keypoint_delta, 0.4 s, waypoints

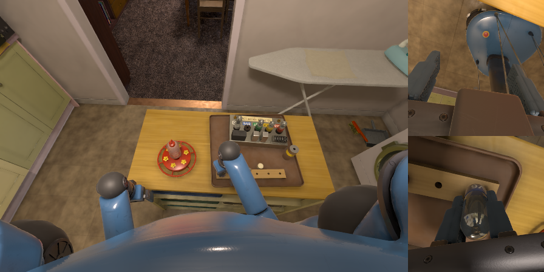R 89 779 261, 0 100 0, -91 0 -42, 30. L -261 719 126, 0 100 0, 100 0 10, 94. Base. Camera 836, 0 86 50, 100 0 0

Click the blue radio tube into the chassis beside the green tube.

R528425518465500505513498547 L500500500 B500500500
